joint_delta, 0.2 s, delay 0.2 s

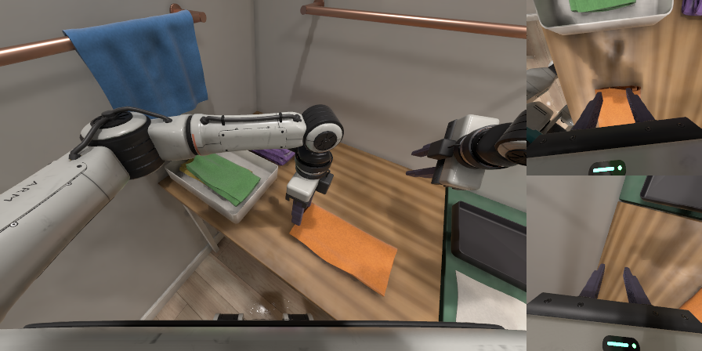R joints 91 84 -89 130 55 -77 -19, 473 -404 941, 57 -22 -79, -74 28 -62, 44. L joints 83 -3 -88 84 85 -89 -36, 384 -105 847, -4 -5 -100, 85 -53 -1, 56. Torso joints 315. Base. Head 0 50. Camera 147 0 1279, 64 0 -77, 0 -100 0

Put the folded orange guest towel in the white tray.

R499511501503502505492500 L498463501467499502474500 B500500528
